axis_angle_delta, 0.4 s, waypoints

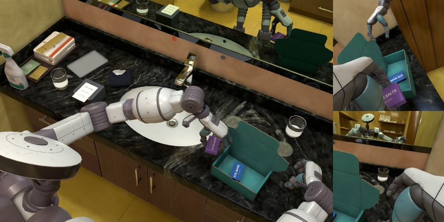R 939 -382 977, 6 45 -89, 97 20 16, 67, tips 21 14 153, 30 101 155, 6 102 154. L 808 -62 961, -1 1 -100, -54 84 1, 48, tips 21 -24 153, 30 -92 154, 5 -92 155. Base. Camera 50 -611 2242, 43 49 -76, 76 -65 2

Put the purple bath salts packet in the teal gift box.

right position: 0.3 0.3 -0.1; gripper: 6.6; thumb: 0.0 0.0 0.0; index: 0.0 0.0 0.0
left position: 3.7 -10.2 -3.5; rotation: -0.04 -0.19 -0.98 3.6; gripper: 3.3; thumb: 0.0 -0.9 -0.1; index: 0.0 0.4 0.0; middle: 0.0 0.5 -0.1
base: 0.0 0.0 0.0
